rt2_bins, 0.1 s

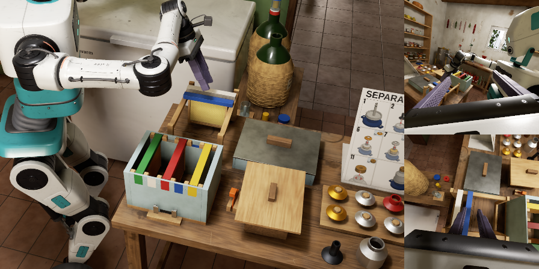R 531 -100 986, 38 -18 -91, -42 -91 0, 32. L 360 232 1215, -4 -100 -7, -92 1 40, 128. Base. Camera 278 -1282 1822, 15 74 -66, 98 -17 3

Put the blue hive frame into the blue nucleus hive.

0 130 130 121 128 128 128 190 128 128 128 128 128 128 0 128 128 128
